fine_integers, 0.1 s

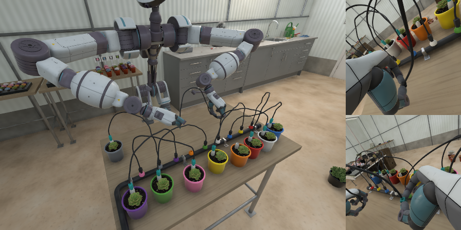R 566 -96 174, -19 77 -61, 97 24 0, 0, tips 23 44 133, 28 72 135, 9 56 79. L 524 203 70, 5 12 -99, -96 -26 -8, 0, tips 25 -44 133, 28 -72 136, 9 -56 79. Base. Camera 1145 -427 637, -75 37 -54, 46 89 -3
56587,-9596,17356,-14387,-18306,-7028,0,2327,4370,13333,2761,7189,13532,887,5620,7853,52414,20264,6977,-23971,18333,485,0,2463,-4388,13269,2823,-7209,13587,878,-5583,7867,0,0,0

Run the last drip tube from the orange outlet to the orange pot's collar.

58387,-7960,18845,-13712,-18772,-6618,45,2805,5982,12429,2976,5691,12635,887,5670,7654,52848,20271,7059,-24340,18435,-189,45,2659,-5506,12762,2972,-5954,12884,883,-5541,7796,4,0,1
